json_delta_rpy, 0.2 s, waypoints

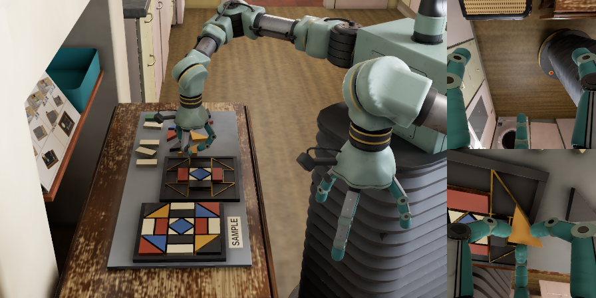R 403 -410 801, 0 0 -100, -75 -66 0, 28, tips 0 -23 132, 19 11 132, -19 11 132. L 466 275 1052, 0 0 -100, 0 -100 0, 142, tips 0 82 147, 71 -41 147, -71 -41 147. Base. Camera 1002 745 1600, -44 -73 -52, -86 51 1

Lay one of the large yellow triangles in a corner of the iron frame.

{"right": {"position": {"x": 33.9, "y": 15.3, "z": -5.6}, "rotation": {"roll": -0.2, "pitch": -0.6, "yaw": 3.5}, "grip": 0.10, "thumb": {"thumb_x": 0.0, "thumb_y": 2.2, "thumb_z": -1.4}, "index": {"index_x": -2.2, "index_y": -1.1, "index_z": -1.2}, "middle": {"middle_x": 2.7, "middle_y": -1.2, "middle_z": -1.6}}, "left": {"position": {"x": 0.1, "y": 0.3, "z": 0.5}, "rotation": {"roll": -0.1, "pitch": -0.1, "yaw": 0.0}}}
